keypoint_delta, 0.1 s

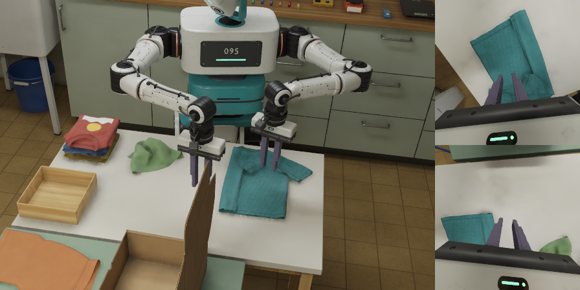R -11 1090 1291, 1 100 0, -93 0 37, 26. L 199 1095 1396, -1 100 0, -89 -1 45, 26. Base. Camera 1184, 2 59 81, 100 -3 0

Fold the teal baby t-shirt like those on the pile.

R525508472497500495500500502 L486504515501500501500500499 B500500500
